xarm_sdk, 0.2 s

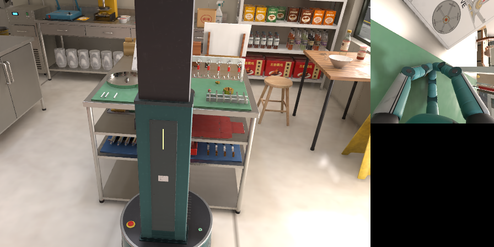R 718 32 828, 68 -40 -61, -18 -90 39, 0, tips 0 -7 153, 7 4 153, -7 4 153. Base. Camera -1229 -133 1558, 87 4 -49, 6 -100 4
arm.set_servo_cartesian([717.8, 32.3, 828.0, 147.3, -43.4, 12.3])
arm.set_gripper_position(0)
arm.move_thumb(0.0, -6.7, 152.6)
arm.move_index(6.8, 3.9, 153.4)
arm.move_middle(-7.0, 4.1, 152.7)
base.move(0.0, 0.0, 0.0)

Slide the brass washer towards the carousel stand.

arm.set_servo_cartesian([697.6, 43.5, 824.8, 147.5, -43.0, 12.2])
arm.move_thumb(0.0, -1.9, 150.5)
arm.move_index(-0.1, 0.0, 149.4)
arm.move_middle(-1.5, 1.4, 150.1)
